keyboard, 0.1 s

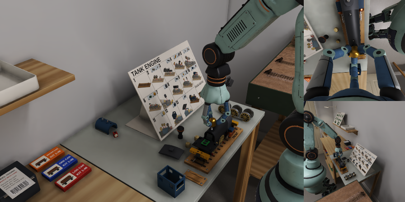R 193 597 836, 1 100 0, 27 0 -96, 20, tips 0 -17 147, 15 9 147, -17 9 146. Base. Camera 744, -2 52 85, 100 3 0

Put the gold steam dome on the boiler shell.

> f1 x15
